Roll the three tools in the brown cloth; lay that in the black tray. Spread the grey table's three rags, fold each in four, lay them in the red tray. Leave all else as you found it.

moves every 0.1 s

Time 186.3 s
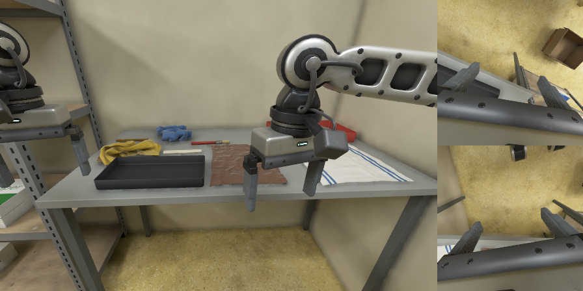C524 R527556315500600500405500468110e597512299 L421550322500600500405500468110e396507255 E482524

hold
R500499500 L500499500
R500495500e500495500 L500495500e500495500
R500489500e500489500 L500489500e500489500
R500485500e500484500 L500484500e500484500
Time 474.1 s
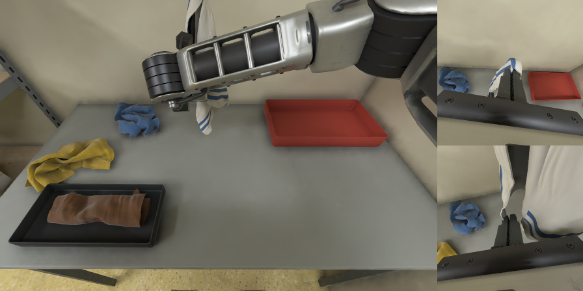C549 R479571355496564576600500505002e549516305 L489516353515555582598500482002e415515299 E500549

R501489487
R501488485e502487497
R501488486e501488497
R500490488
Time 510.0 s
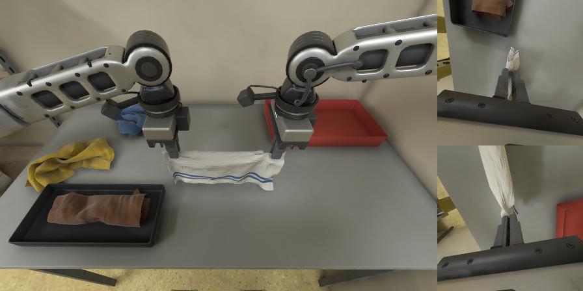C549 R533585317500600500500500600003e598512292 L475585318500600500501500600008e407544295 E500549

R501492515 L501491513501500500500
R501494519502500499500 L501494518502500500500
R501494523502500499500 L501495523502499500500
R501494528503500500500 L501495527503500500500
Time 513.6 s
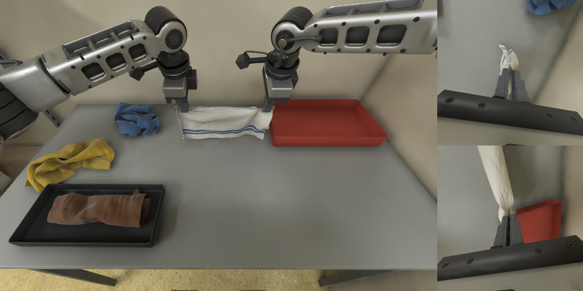C549 R534584357500597523500477597003e587515299 L476584357500597523500477597008e419540301 E500549

R501512490505500500500 L501512489505500500500
R501512487505500500500 L501513487505500500500e489505495
R501511486505500500500 L501512487505500500500
R501510486505500500500 L501509486505500500500
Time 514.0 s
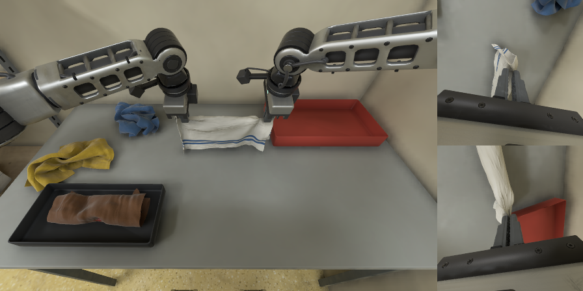C549 R534589352500595530500470595003e591515297 L476589352500595530500470595008e415542299 E500549

R501509486505500500500 L502509485504500500500
R501509485505500500500 L501509485505500500500
R502510485505500500500 L501510485505500500500
R501511484506500500500 L501511484506500500500
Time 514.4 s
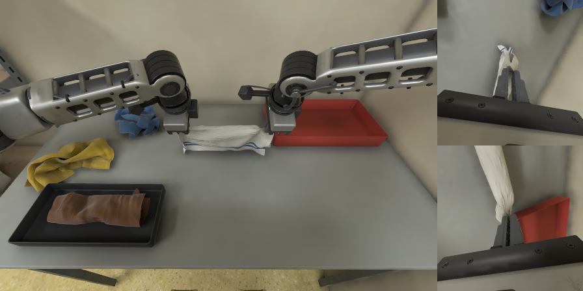C549 R535593345500593537500463593003e595516295 L477593345500593537500463593008e411546296 E500549

R502513482506500500500 L501513483506500500500
R502515481507500500500e506505497 L501515481506500500500
R501517480507500500500e505507498 L501517479507500500500
R501519478507500500500e504511499 L501519478508500500500
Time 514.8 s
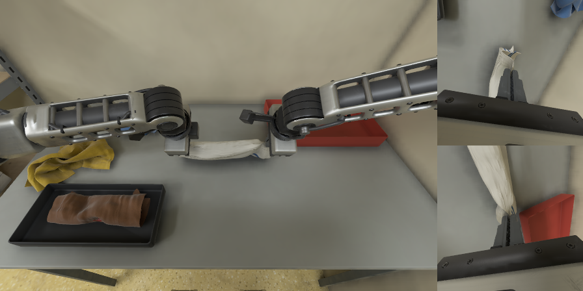C549 R535600337500589546500454589003e597518293 L477599337500589547500453589002e408550293 E500549

R501519478507500500500 L501519479507500500500
R500518480507500500500 L501519480506500500500
R500519480506500499500 L500519480506500500500
R500519481506500499500 L500518481506500500500
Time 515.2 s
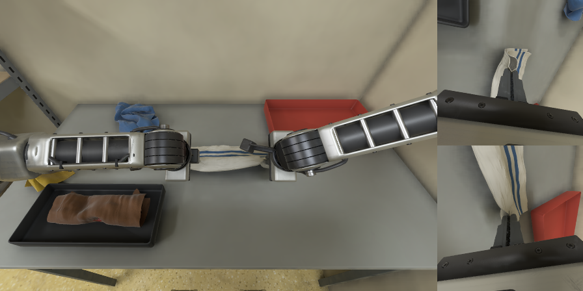C549 R536608328501584555500445584003e598525293 L477608328500584555500445584002e406556289 E500549

R500518482506500500500 L500517482506500500500
R500517483505500500500 L500517483505500500500
R500515483504500500500 L500516483504500500500
R500513484503500500500 L499514484503500500500
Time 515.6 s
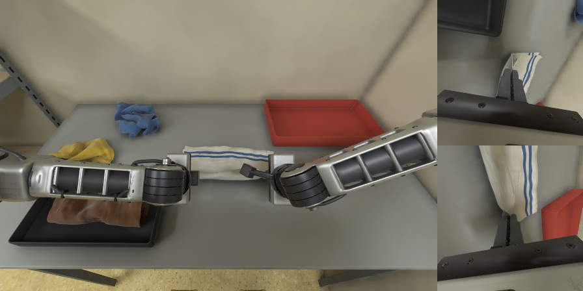C549 R536614321500580561500439580003e598534294 L477615321500580561500439580002e406562286 E500549

R500511485503500500500 L500511485502500500500
R500509486e495509502 L500508487502500500500
R500507488501500500500e492501505 L500507488
R500505491501500500500e490496507 L500505490501500500500
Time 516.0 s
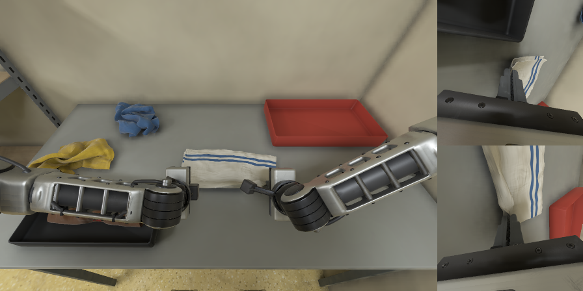C549 R536618315500578563500437578003e596538295 L477618315500578563500437578002e406566284 E500549

R500502495e493496505 L500503494
Re496498502
hold
hold
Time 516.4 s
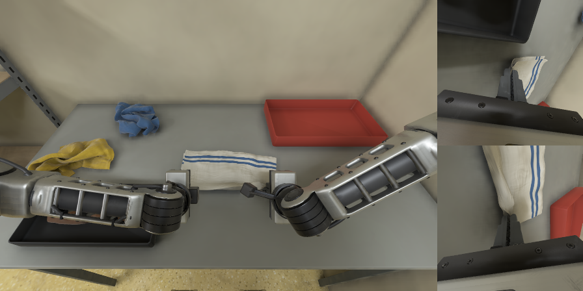C549 R536618314500578563500437578003e594536296 L477618314500578563500437578002e406566283 E500549

R500500500499500500506 L500500500500500500508
R500500500499500500513 L500499500499500500516
R500499500
R500498499499500500500 L500498499499500500503
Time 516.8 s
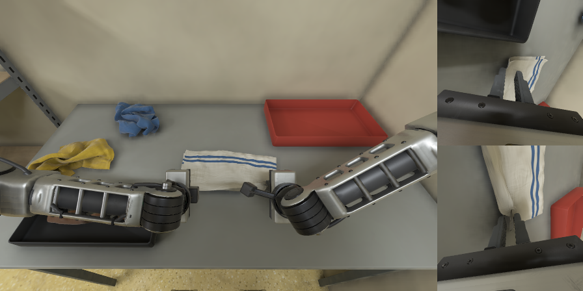C549 R536618314500578562500438578016e594536296 L477618314500578562500438578021e406566284 E500549

R500494495497500500500 L500495495497500500500
R500491492496500500504e508496496 L500491492496500500500
R500488491494500500500 L500488491494500500500
R500488491493500500500 L499487491493500501500e500491506
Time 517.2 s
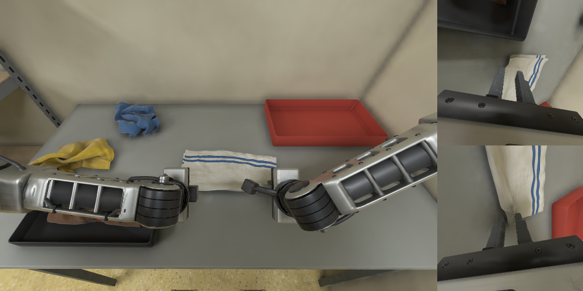C549 R536614311500583556500444583020e596534295 L477614311500583556500444583021e405565284 E500549

R500487495492501500500 L499487494492500501500
R501488498491501501503 L499488498491500500500
R503488501489502501500 L498489500489500500500
R503488501488504502500 L497489500488501501500
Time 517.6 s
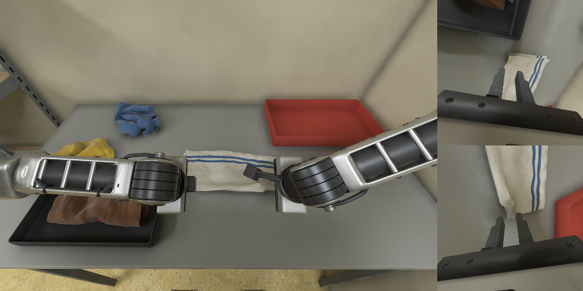C549 R536609310501590544503456590023e599527293 L477609310500590544501456590021e405560287 E500549

R504489502488505502500 L496489500488501501500
R504489502488505502500 L495489500488501500500
R505489502488506502500 L494489500488502500500
R504490501489507502503 L493489500489502501500
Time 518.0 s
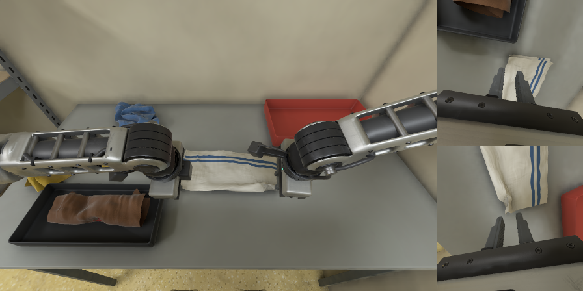C549 R538604311501596528512472595023e603521290 L474604310500596528503472596021e403556288 E500549

R504491503490508503500 L492489502490502501500
R505491505491509503504 L490489503491502500500
R505491507492512502500 L485488505492502500500
R506492508492514502505e501495498 L481488507492503501500
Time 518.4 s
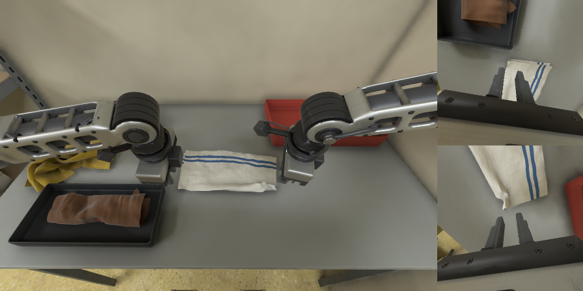C549 R540600313500599515528486595028e605519288 L469599311500599515506485599021e400551287 E500549

R506492509493515502500e499494499 L479488509493503501500
R506492511493515502500 L479488510493503501500
R505493510493515501500 L479489510493503500500
R505494510494514500500 L481490509494503500500
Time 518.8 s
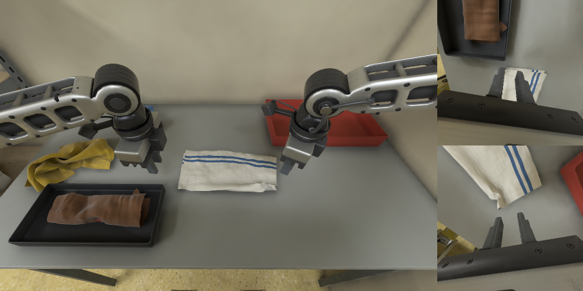C549 R543597317500600504548496588028e605517287 L460594315500600504511496599021e395547284 E500549

R504495508495512500500 L484492507495503500500
R503496506497509500503 L487494506496502501500
R502498503498505500500 L493496504
hold
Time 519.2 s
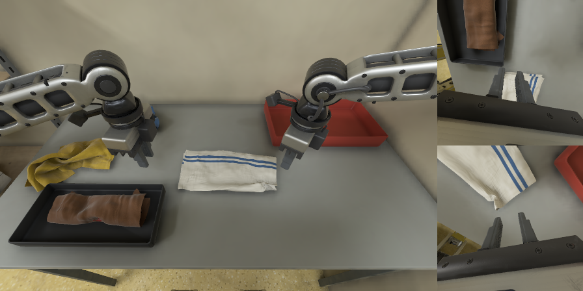C549 R544596320500600500558500582031e604517288 L456592317500600500514500599021e393545283 E500549

L500500500
hold
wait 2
R495502502500505500503
R489504504500509500508
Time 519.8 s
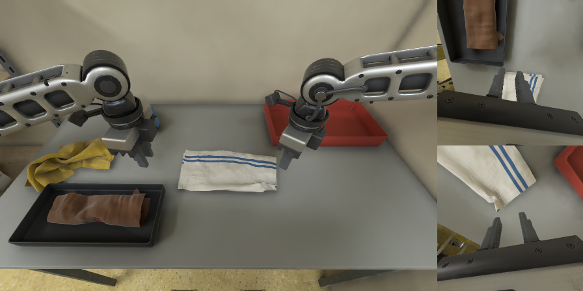C549 R542596320500600500561500579039e603517289 L456592317500600500514500599021e393545283 E500549

R484504505500512500500
R483504505500514500506
R481505506500516500500
R479506507500517500506
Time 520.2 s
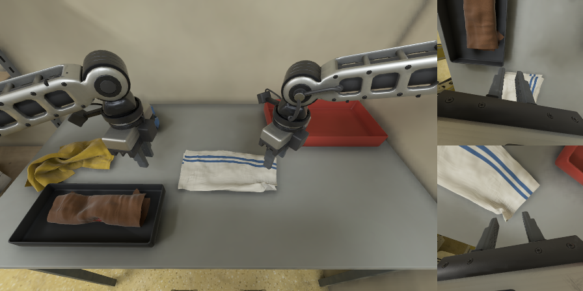C549 R535598323500600500577500564051e597518294 L456592317500600500514500599021e393545283 E500549

R477506507500518500500
R477506507501519500506
R478507507501519500500
R478508507500518500504e478502511
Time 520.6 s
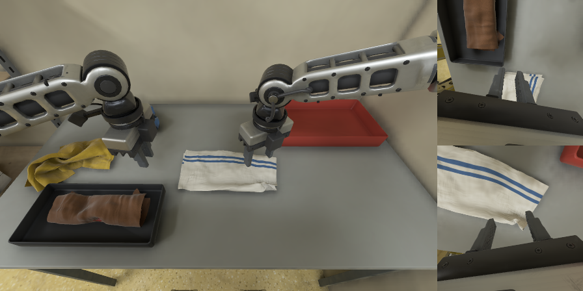C549 R525601325500600500591500541061e588520299 L456592317500600500514500599021e393545283 E500549

R478508507500517500500
R479508507500517500503
R482509506500516500500
R483510505501514500500
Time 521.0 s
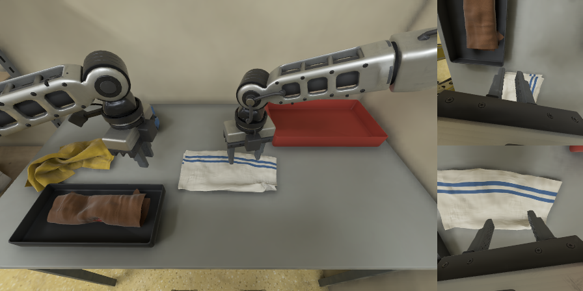C549 R517605328501600500598499518064e579522303 L456592317500600500514500599021e393545283 E500549

R484512505501513500500
R485514504500512501500
R486516504500512501500
R487517504500511500500
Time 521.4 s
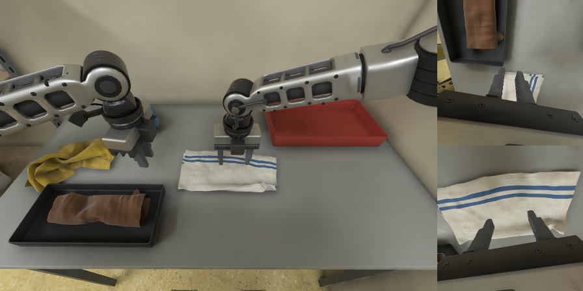C549 R510611330500600500600500499064e572526305 L456592317500600500514500599021e393545283 E500549

R490518503500508500500
R494518502500505500500
R497516501501503500500
R499515500
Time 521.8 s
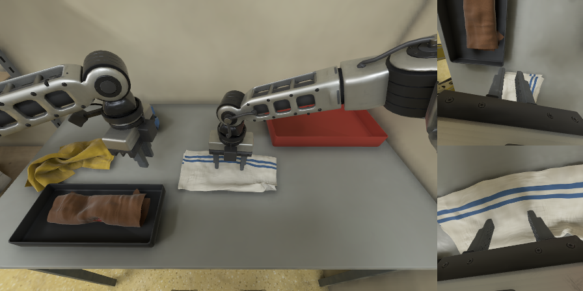C549 R508618331500600500600500492064e568531306 L456592317500600500514500599021e393545283 E500549

R500513500
R500511500
R500506500
hold
hold
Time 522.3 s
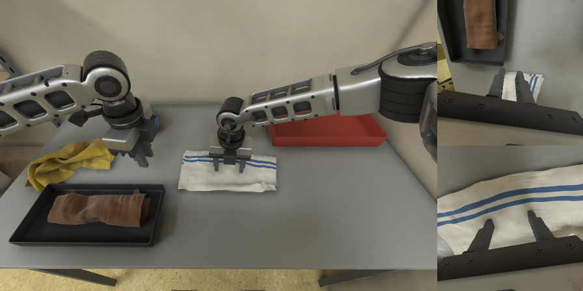C549 R508621331500600501600500492064e567533306 L456592317500600500514500599021e393545283 E500549

hold
R500503500499499500493
hold
R501503499500500500495
hold
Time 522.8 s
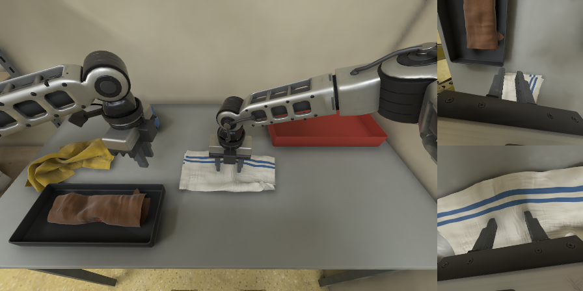C549 R508621331500600500600500493053e567533306 L456592317500600500514500599021e393545283 E500549

R501503499500500500494
hold
R501503500499500500494
hold
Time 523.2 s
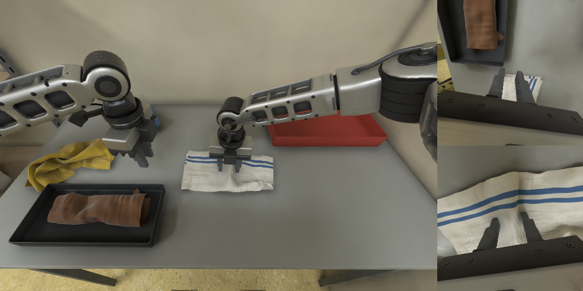C549 R508621331500600500600500493041e567533306 L456592317500600500514500599021e393545283 E500549

R500503499500500500494
hold
R501503499500500500495
hold
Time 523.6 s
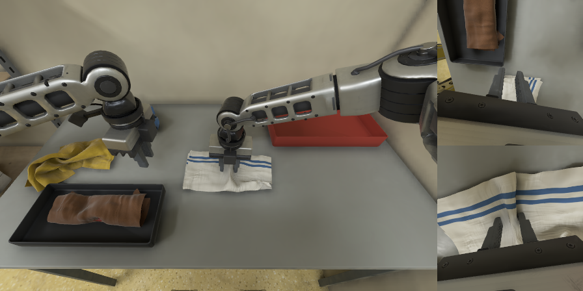C549 R508621331500600501600500493031e567533306 L456592317500600500514500599021e393545283 E500549

R501503500499500499493
hold
R500503499500500500495
hold
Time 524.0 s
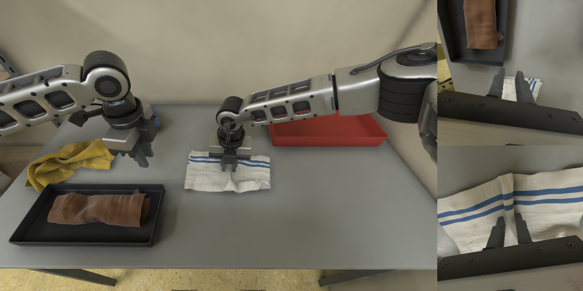C549 R508621331500600500600500492020e567533306 L456592317500600500514500599021e393545283 E500549

R501503499500499500493
hold
R501503499499500500495
hold
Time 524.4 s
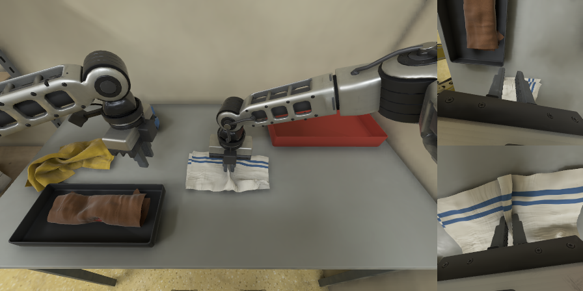C549 R508621331500600500600500493010e567533306 L456592317500600500514500599021e393545283 E500549

R500503500500500500495
R500503500500500500495
hold
R500503499
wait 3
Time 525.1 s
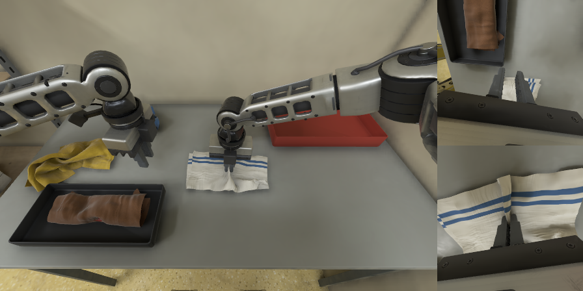C549 R508621331500600500600500493004e567533306 L456592317500600500514500599021e393545283 E500549

hold
R500498499
R500493499
R500486500
R500482500
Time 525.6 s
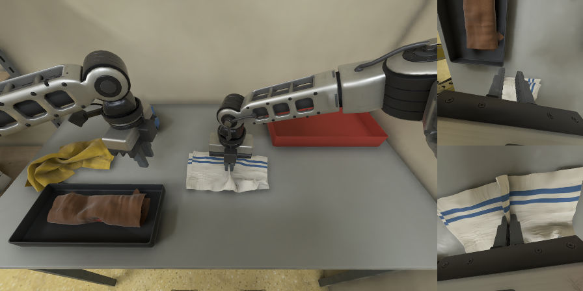C549 R508619331500600500600500493004e568532306 L456592317500600500514500599021e393545283 E500549

R500480500
R500480501
R500480500
R500482500
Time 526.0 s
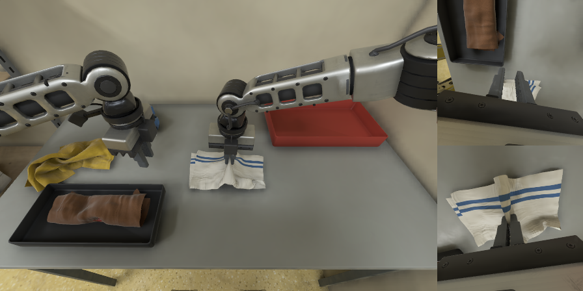C549 R508610331500600500600500493004e569527306 L456592317500600500514500599021e393545283 E500549

R500484500e501488499
R500487500
R500493500
hold
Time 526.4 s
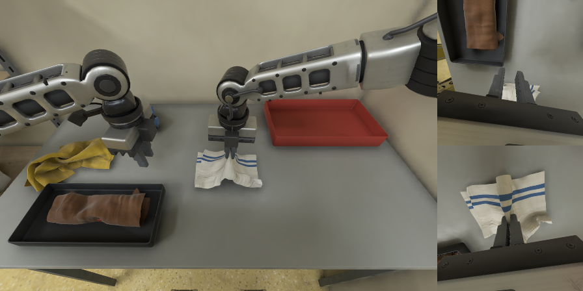C549 R508604331500600500600500493004e570523305 L456592317500600500514500599021e393545283 E500549

R500500500
hold
R500499500
R500494500
R500487500
R500482500
